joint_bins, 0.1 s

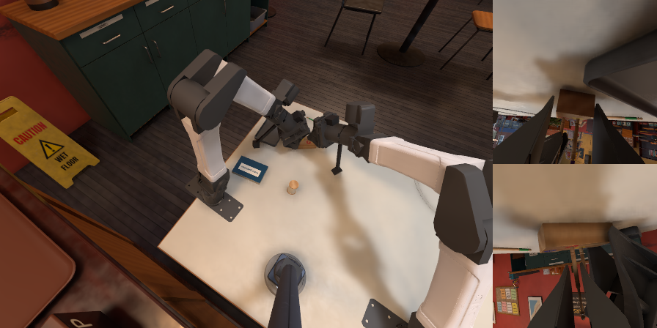R joints 46 35 92 -5 69 -14, 422 154 855, 28 81 -51, -95 32 -2, 14. L joints 6 1 136 7 61 -34, 395 204 819, 46 -53 -71, 76 65 1, 49. Camera -104 42 1432, 43 33 -84, 60 -80 0

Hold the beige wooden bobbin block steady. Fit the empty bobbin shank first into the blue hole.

128 128 127 128 128 128 20 128 128 128 127 128 128 139
